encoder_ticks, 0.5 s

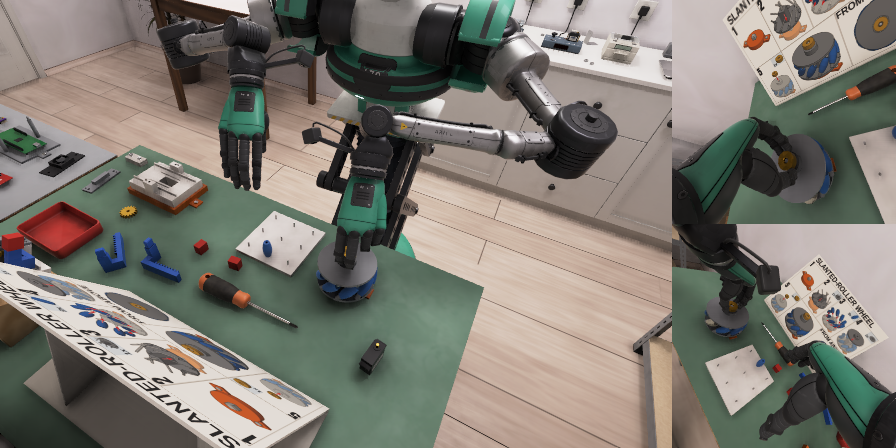R joints 73 54 -57 129 60 -82 43, 453 -103 987, 0 0 -100, 91 42 0, 96, tips 15 -12 123, 21 106 124, 4 106 125, -13 107 122, -28 104 102. L joints 82 45 -80 117 43 -90 85, 512 116 912, 0 0 -100, -97 -26 0, 26, tips 15 -27 124, 24 -67 125, 7 -69 126, -9 -41 57, -22 -42 51. Torso joints 230. Base. Camera 935 265 1408, -66 -28 -69, -42 91 4
2876,2662,1401,3519,2731,1120,2538,96,15,-12,123,21,106,124,4,106,125,-13,107,122,-28,104,102,2986,2554,1137,3378,2533,1018,3011,26,15,-27,124,24,-67,125,7,-69,126,-9,-41,57,-22,-42,51,230,0,0,2048

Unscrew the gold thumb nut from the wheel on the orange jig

2875,2663,1402,3518,2731,1121,2537,96,15,-12,123,21,106,124,4,106,125,-13,107,122,-28,104,102,2988,2690,1148,3343,2809,1396,2330,37,16,-21,124,23,-73,125,7,-73,125,-10,-40,60,-21,-39,55,230,0,0,2048
